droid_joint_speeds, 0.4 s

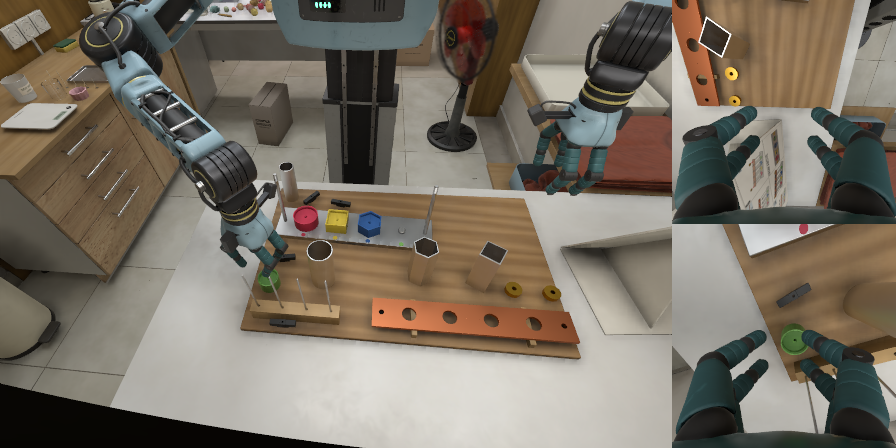R joints 67 32 -90 87 72 -78 -18, 483 -129 80, -1 0 -100, 27 96 -1, 36, tips 19 -26 132, 19 26 131, -19 27 131, -19 -26 131. L joints 89 102 -99 131 -96 83 -146, 321 386 206, 0 -1 -100, -100 -8 0, 55, tips 18 36 130, 19 -36 131, -19 -36 131, -19 36 131. Torso joints 784. Base. Camera 816 97 608, -63 -14 -76, -16 99 -4

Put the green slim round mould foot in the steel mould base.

[-0.05, -0.14, -0.03, -0.21, -0.03, 0.07, -0.08, 0.68, 0.000, 0.000, 0.000, 0.000, 0.000, 0.000, 0.000, 0.000, 0.000, 0.000, 0.000, 0.000, 0.06, 0.30, -0.12, -0.16, -0.04, -0.07, -0.42, 0.50, 0.000, 0.000, 0.000, 0.000, 0.000, 0.000, 0.000, 0.000, 0.000, 0.000, 0.000, 0.000, -0.003, 0.000, 0.000, 0.000]
